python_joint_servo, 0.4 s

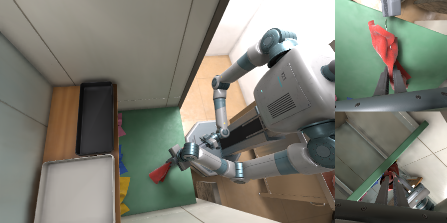R joints 9 13 -86 92 -80 -61 -26, 416 121 833, 92 39 -8, -17 55 82, 13. L joints 13 6 -21 110 0 -106 -133, 557 167 846, 29 7 -95, -43 90 -7, 12. Torso joints 847. Base. Camera 696 257 1850, -16 -38 -91, -98 13 12
right.servo_j([0.162, 0.226, -1.508, 1.610, -1.402, -1.072, -0.452])
right.gripper.move(0.013)
left.servo_j([0.232, 0.101, -0.358, 1.919, 0.007, -1.849, -2.327])
left.gripper.move(0.012)
torso.move(0.847)
base.move(0.000, 0.000, 0.000)

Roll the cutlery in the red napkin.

left.servo_j([0.245, 0.073, -0.320, 1.955, 0.004, -1.851, -2.265])
left.gripper.move(0.010)
